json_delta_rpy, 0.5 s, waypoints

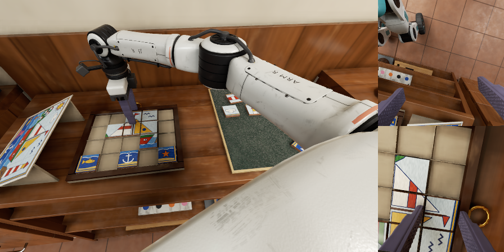R 606 -68 36, 0 0 -100, 93 -38 0, 63. L 280 359 283, 0 0 -100, 0 100 0, 128. Base. Head -30 50. Camera 137 -38 466, 56 -32 -77, -50 -87 0

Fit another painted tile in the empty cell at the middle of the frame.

{"right": {"position": {"x": 0.1, "y": -2.7, "z": 6.4}, "rotation": {"roll": 0.2, "pitch": -0.1, "yaw": -0.1}}, "left": {"position": {"x": -0.1, "y": -0.2, "z": 0.1}}, "base": {"forward": 0.0, "left": -0.1, "turn_left": 0.0}, "head": {"pan": 0.1, "tilt": -0.1}}
